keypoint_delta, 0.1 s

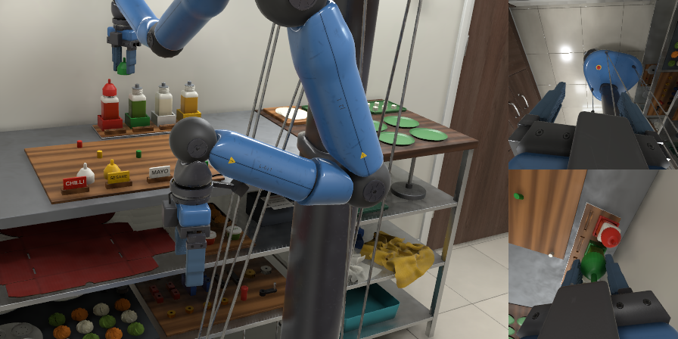R -370 465 1902, 0 100 0, -86 0 51, 42. L -74 559 933, 0 100 0, -27 0 96, 94. Base. Camera 673, 3 38 93, 100 -7 0

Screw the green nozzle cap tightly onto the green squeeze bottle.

R524511537502501515499501488 L500500500 B500500500
